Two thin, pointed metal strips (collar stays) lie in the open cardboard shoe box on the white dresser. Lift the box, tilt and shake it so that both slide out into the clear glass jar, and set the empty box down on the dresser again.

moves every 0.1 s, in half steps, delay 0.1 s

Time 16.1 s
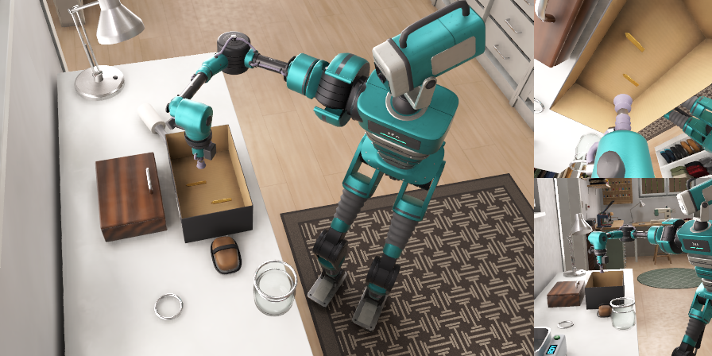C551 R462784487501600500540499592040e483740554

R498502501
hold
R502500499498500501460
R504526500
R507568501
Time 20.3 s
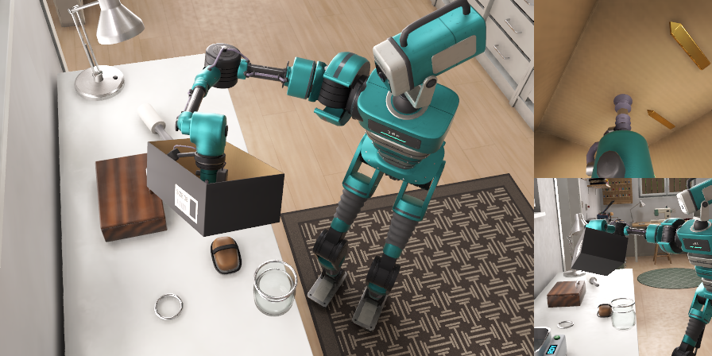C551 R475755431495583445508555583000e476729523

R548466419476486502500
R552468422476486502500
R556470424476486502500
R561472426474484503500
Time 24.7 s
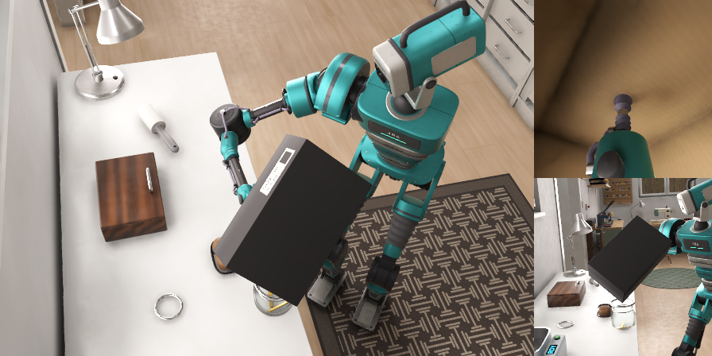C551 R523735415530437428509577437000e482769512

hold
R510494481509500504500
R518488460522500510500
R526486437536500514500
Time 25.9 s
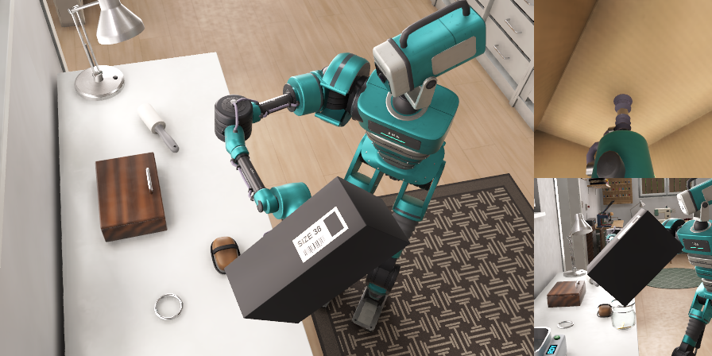C551 R535735378535513407481598507000e486731482

R413512525543520510500e485464538
R398512547540522505500
R398518556538524502500
R401520561536524498500
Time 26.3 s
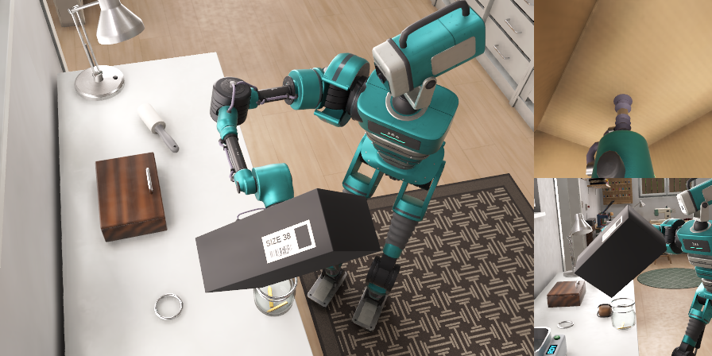C551 R514738387519543412481590539000e482725493

R407524567535522496500
R413526573532522496500e485492562
R417528577530522497500e487490563
R422528581530520497500
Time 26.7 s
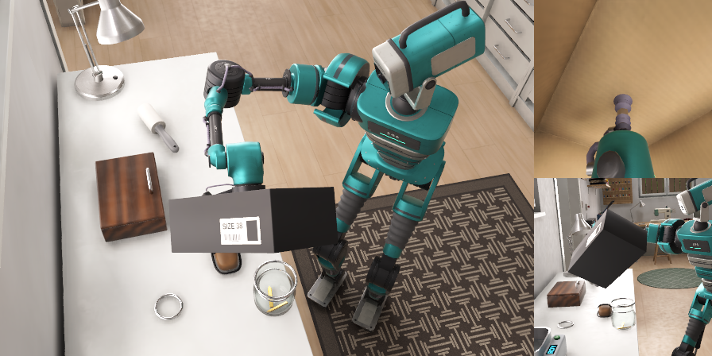C551 R494744403506563423493578563000e478724507

R426532584530518497500
R430536588529518498500
R437536591530518499500
R443540594530516499500
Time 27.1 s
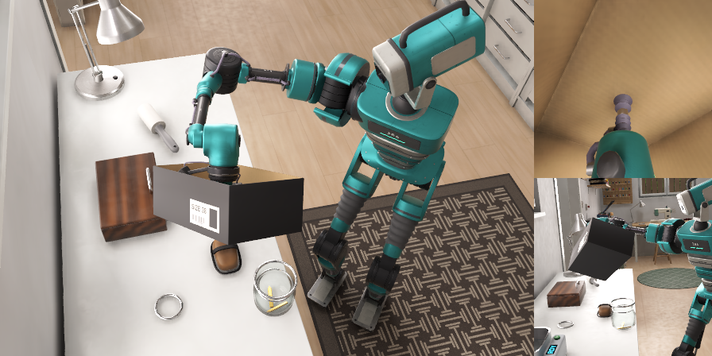C551 R479752423498578438504562578000e477726520

R449546596529514498500
R453552596527514499500
R460556594527514499500
R468560594528514496500
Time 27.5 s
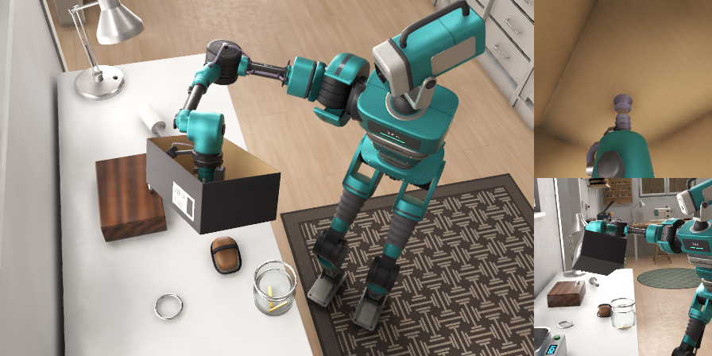C551 R468763444493589456514545588000e477731534

R473564594527514494500
R477566594527514494500
R481566596528516493500
R488564599530516492500
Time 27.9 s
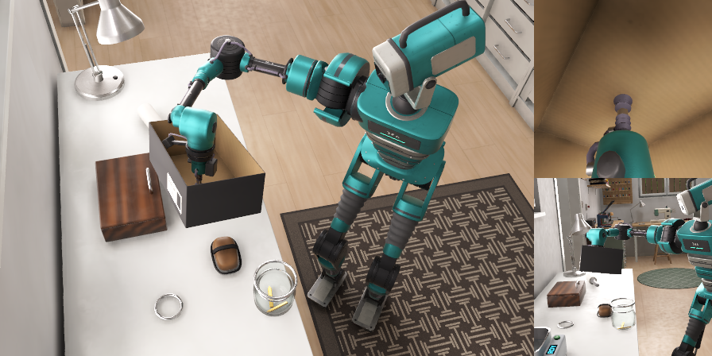C551 R463778466494597476526525593000e480737545

R494562598531516489500
R499574588529516490500
R503586570525514491500
R505600541515508494500
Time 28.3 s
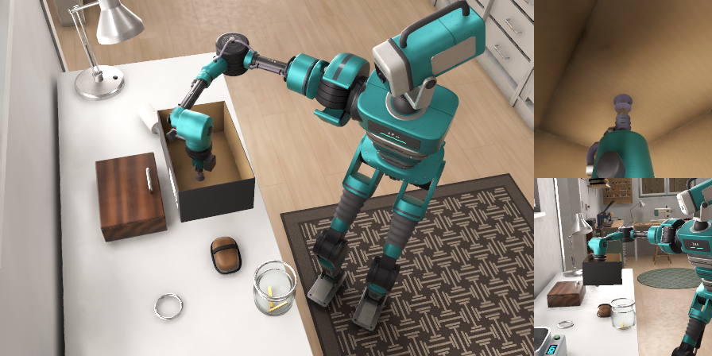C551 R463794485500600497539503592000e483741553

R502608515
R499594503
R500572500
R499548498
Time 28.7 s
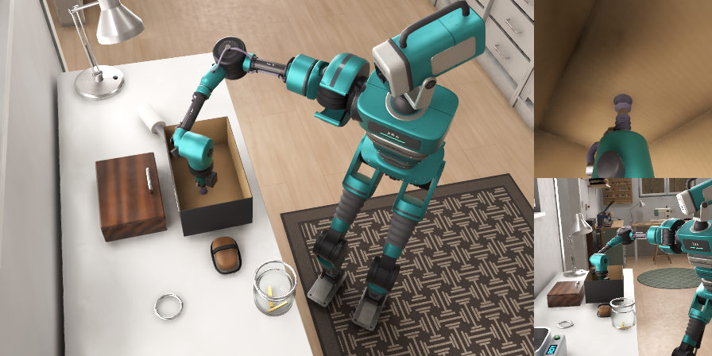C551 R463815487501600500539500592000e481742549

R500530500
R502516499
R502508499
hold
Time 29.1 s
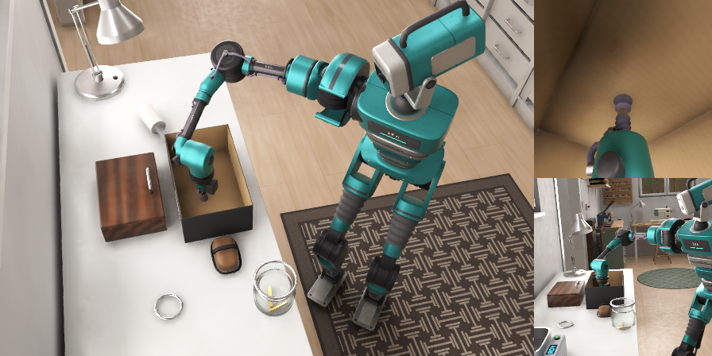C551 R463820487500600500539500592000e480743547

hold
R500500500500502500530
R500496500
R500482500500500500500
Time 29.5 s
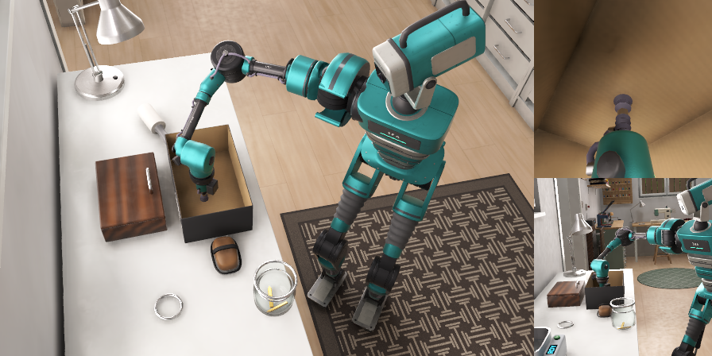C551 R463819487500600500540500592040e481743548

R500464500
R500434500
R500406500
R500394500
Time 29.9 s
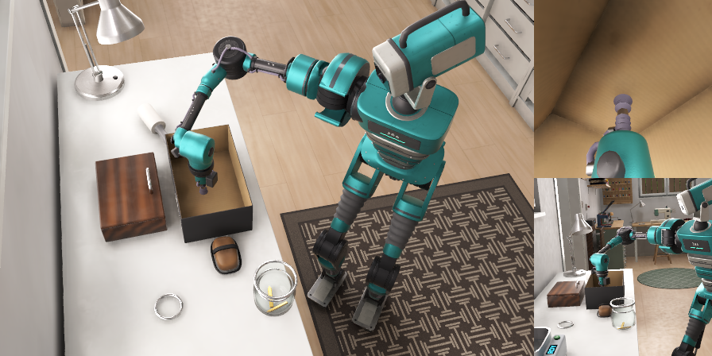C551 R463805487500600499540501592040e482741552

R500392500
R500394500
R500396500
R500408500
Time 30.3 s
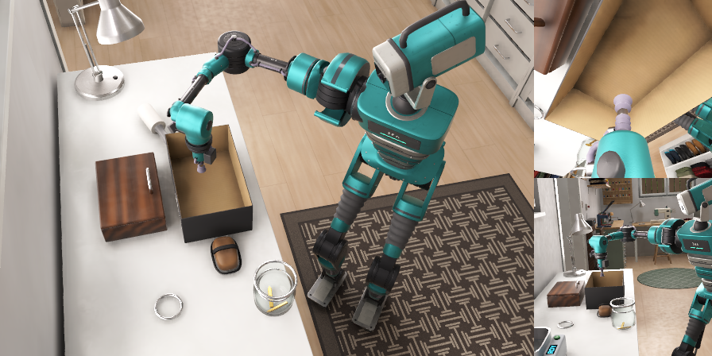C551 R463781487500600499540501592040e483740554

R499426498
R499458498
hold
R500500500
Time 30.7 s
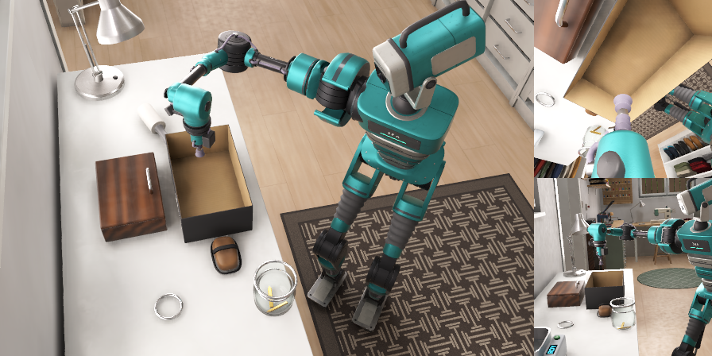C551 R463771487500600500540500592040e483738553

hold
hold
hold
hold
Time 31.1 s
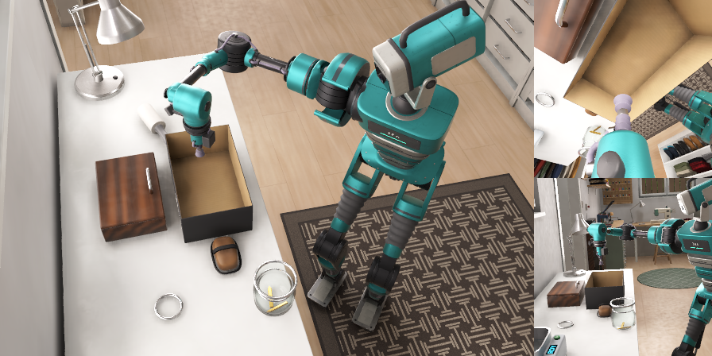C551 R463771487500600500540500592040e483738553

hold
hold
hold
hold
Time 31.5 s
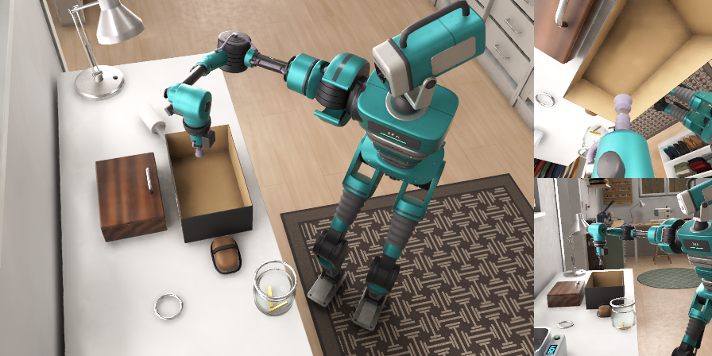C551 R463771487500600500540500592040e483738553

done
